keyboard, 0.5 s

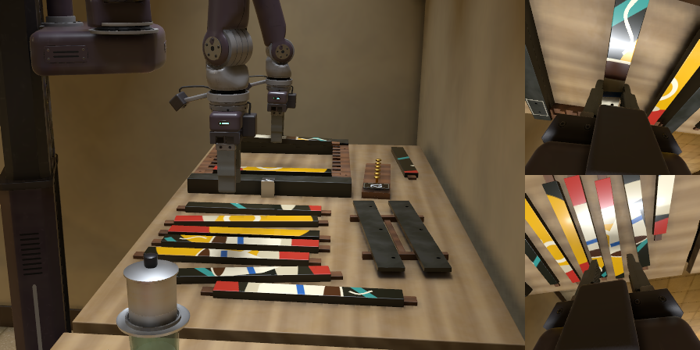R -56 310 1095, 0 100 0, -10 0 -100, 51. L 38 369 1728, -3 100 0, -11 0 -99, 34. Base. Camera 456, 0 26 96, 100 0 0

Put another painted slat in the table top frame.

L> d2 f37 j1 x33
